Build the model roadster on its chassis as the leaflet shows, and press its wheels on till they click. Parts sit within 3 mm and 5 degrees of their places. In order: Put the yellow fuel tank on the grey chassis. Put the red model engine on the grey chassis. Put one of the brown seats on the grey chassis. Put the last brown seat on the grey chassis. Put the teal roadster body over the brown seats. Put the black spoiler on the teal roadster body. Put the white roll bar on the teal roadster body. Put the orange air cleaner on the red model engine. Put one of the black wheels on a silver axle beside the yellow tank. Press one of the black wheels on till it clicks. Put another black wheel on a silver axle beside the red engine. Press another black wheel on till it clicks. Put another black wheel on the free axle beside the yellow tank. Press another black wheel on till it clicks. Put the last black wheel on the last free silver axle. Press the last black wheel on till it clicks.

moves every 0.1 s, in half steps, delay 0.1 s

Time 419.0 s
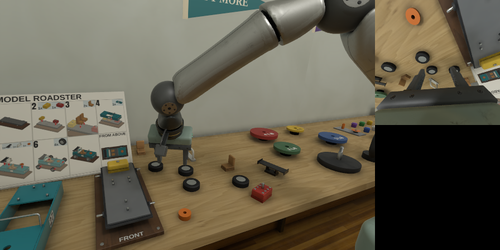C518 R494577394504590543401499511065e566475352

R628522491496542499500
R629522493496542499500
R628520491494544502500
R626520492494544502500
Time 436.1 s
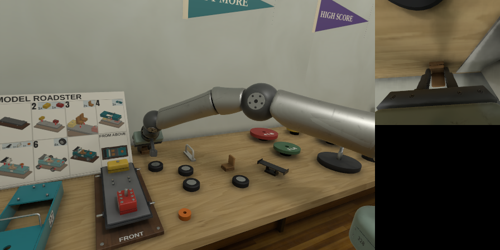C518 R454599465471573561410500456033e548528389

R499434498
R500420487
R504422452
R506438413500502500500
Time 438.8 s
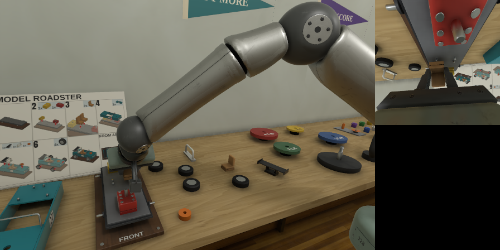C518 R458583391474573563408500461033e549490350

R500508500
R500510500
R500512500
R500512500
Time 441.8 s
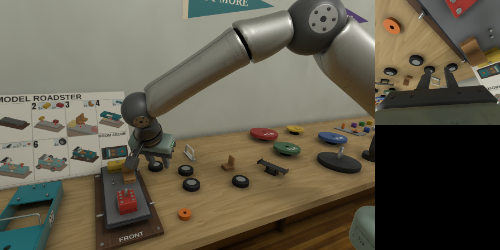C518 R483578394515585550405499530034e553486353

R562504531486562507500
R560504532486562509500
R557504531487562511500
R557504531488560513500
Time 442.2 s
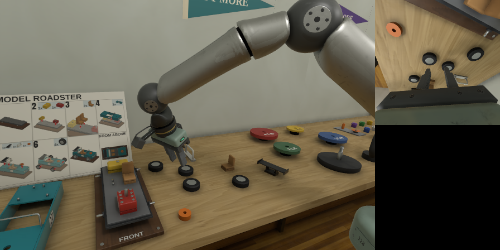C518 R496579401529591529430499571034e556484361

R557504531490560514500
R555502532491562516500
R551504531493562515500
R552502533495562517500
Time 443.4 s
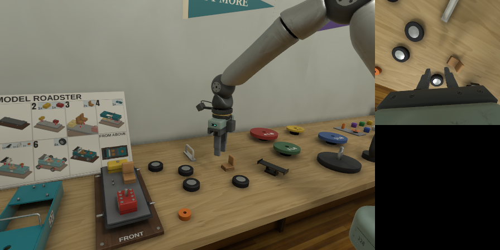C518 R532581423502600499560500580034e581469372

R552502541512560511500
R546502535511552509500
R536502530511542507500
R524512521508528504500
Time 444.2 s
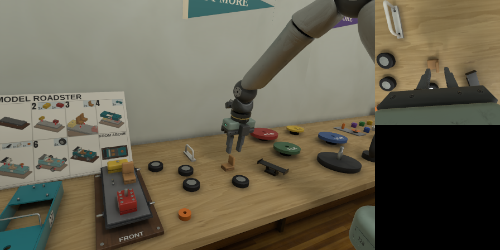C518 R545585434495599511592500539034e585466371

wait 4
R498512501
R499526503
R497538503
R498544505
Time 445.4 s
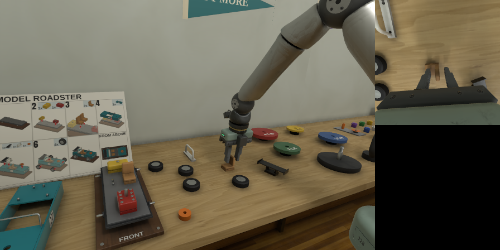C518 R544595435495599511592500539034e581471376

hold
R502500499500500500473
hold
R500500500
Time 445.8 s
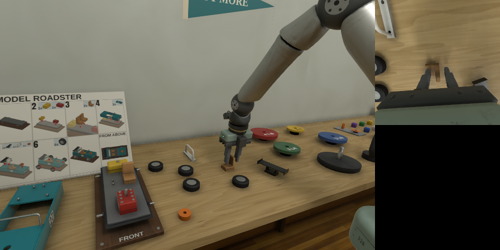C518 R544596435495599511592500539029e580472376

hold
hold
R500500500500500500497
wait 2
R500482500
R495462498500498500500
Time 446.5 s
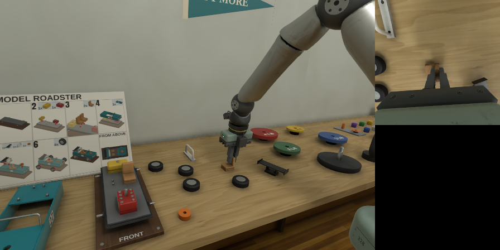C518 R544596435495599511592500539009e580472376

R469450485500486500500
R436448469500472500500
R408452456500458500500
R391460447500450500500
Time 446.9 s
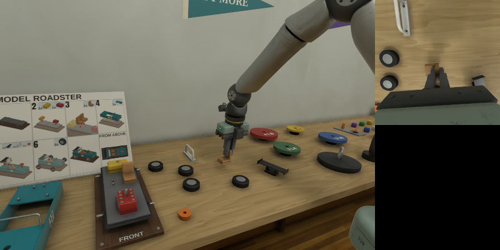C518 R537586432494599511587500549009e582468371

R383466443500446500500
R380468442500446500500
R383466443500446500500
R383466443500446500500
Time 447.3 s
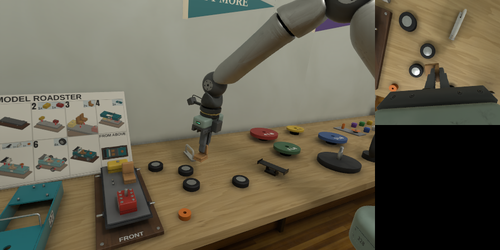C518 R512578420491599508561500579009e577470368

R382466441500446500500
R382468441498448501500
R383468443499448503500
R385466443501446502500
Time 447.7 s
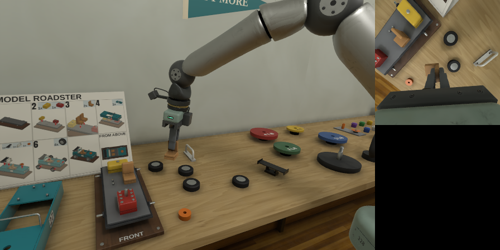C518 R486570407489599503524500597009e567477368

R386466440500446500500
R389470443500448500500
R404488449501452502500
R415506451501456502500
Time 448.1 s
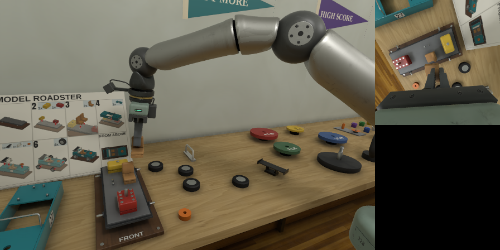C518 R461563395489599498483500599009e553492368

R438538467499470503500
R462576488499486503500
R482578502
R489558504
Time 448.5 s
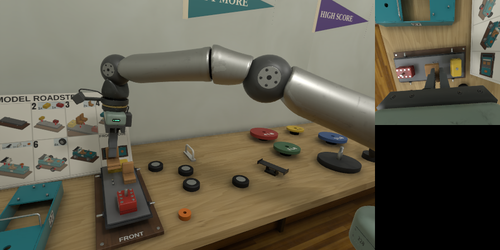C518 R447571387489599495461500592009e541512366

R496532501
hold
hold
hold
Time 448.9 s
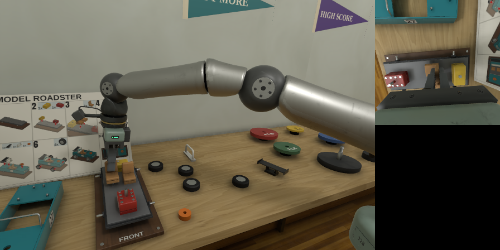C518 R446580388488599495461500592009e540516366

hold
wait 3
R500504500502500499500
R501506502
R500508500
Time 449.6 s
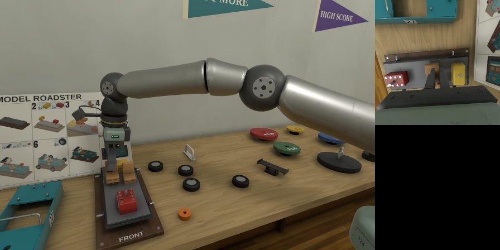C518 R446580388488599496461500592009e540516366

R500510500
R500510500
R500510500
R500510500
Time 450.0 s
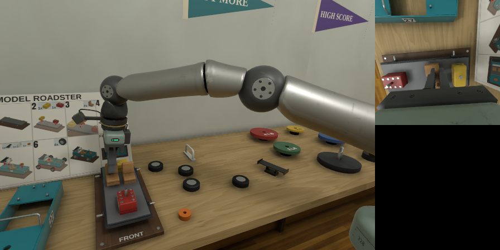C518 R446582388489599496461499592009e540516366

R500510500
R500506500
hold
hold
R500502500500500500509
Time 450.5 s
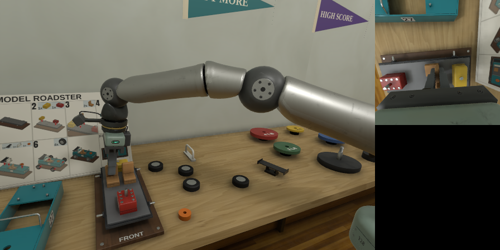C518 R446583388488599496461499592009e540516366

R500500500
hold
hold
hold
hold
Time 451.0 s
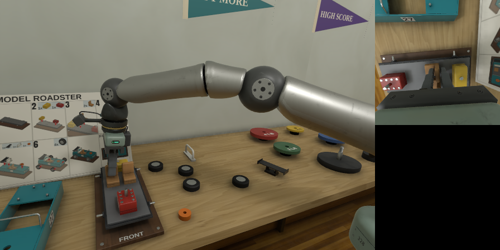C518 R446583388488599496461499592018e540516366

hold
R502482499
R504458501
R506430498498500501500
R500416487492504503500
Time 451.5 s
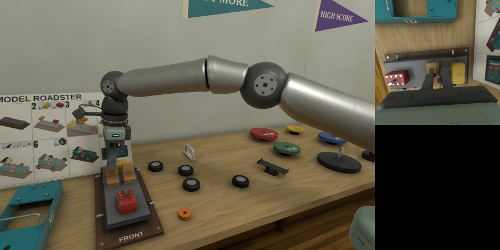C518 R447577388488599496461499592018e540514366

R475444447474510511500
R448490406457516521506
R430524384450518528500
R428532383451516530500
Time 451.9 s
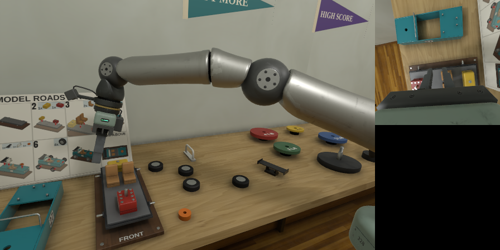C518 R439568374476594475468516593024e541512366

R434538396459512527500
R443540416470508523500
R461536444484504514500
R474532469494502506500
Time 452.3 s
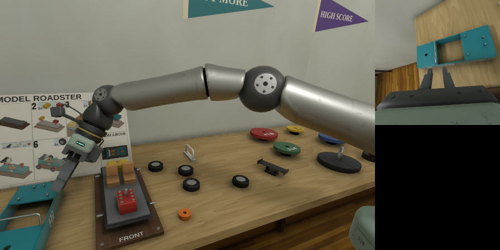C518 R426576354457578455471535589024e540516367

R487520488
hold
hold
hold
hold
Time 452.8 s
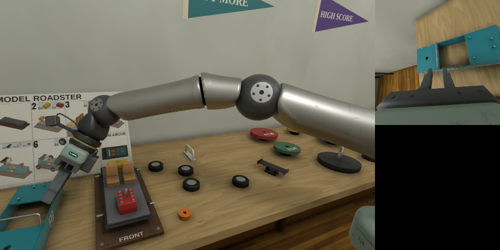C518 R423579351456577454470536589024e538521365

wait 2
R495510493
R489522487
R480534479
R478538478
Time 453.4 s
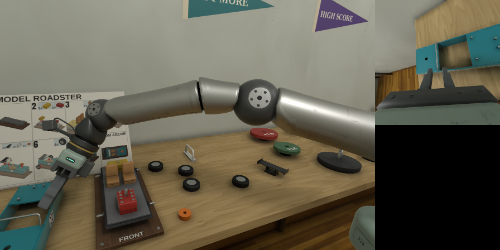C518 R422582349456577454470536589024e537523364

R480534479
R487524486
R493512492
hold
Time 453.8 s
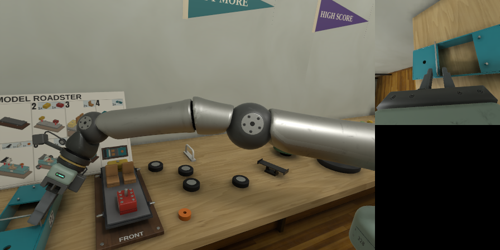C518 R418589345456577454470536589024e533535359

hold
R500498500500500500476
hold
R500500500
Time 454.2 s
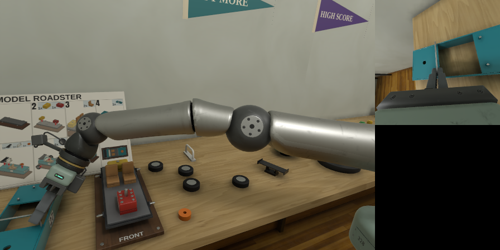C518 R418589345456577454470536589003e533536358

hold
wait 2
R506484500
R513466502
R528444507
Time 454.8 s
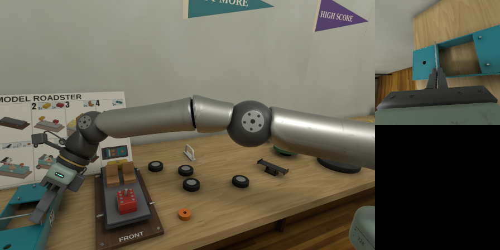C518 R419587345456577454471536589003e533534359

R542434517500498500500
R560428532
R570436543500496500500
R575440550
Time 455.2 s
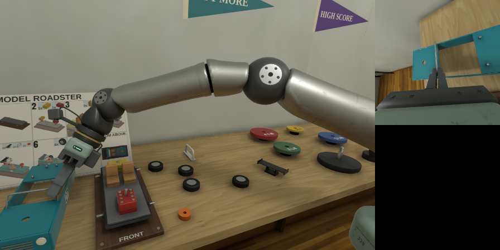C518 R429573350456577454470536588003e541512367

R575442550500496500500
R575440550500494500500e566432543
R575440550e566440538
R575442552499496498500
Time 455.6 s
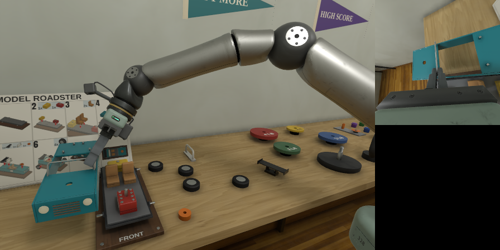C518 R446560361457577453467535587003e556494376

R577444550499496498500
R575456552500496500500
R572478549500496500500
R547530532500496500500
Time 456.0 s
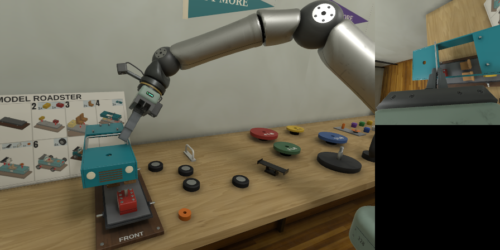C518 R463549372459577452465535587003e571482382

R520580514
R501598504
R501588502
R500564500
